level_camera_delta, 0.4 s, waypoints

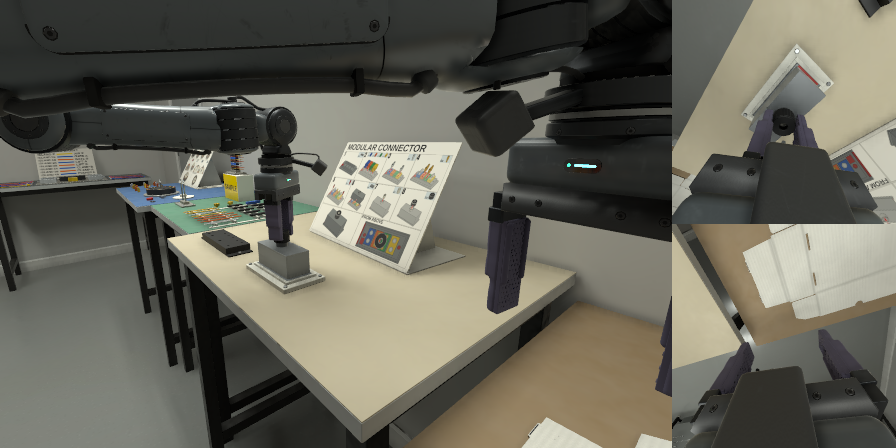R 160 126 204, 0 100 0, 50 0 -86, 94. L -117 186 668, 0 100 0, 37 0 93, 32. Base. Camera 280, 0 25 97, 100 2 0

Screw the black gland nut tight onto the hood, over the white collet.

R500500500 L500504500500500500469
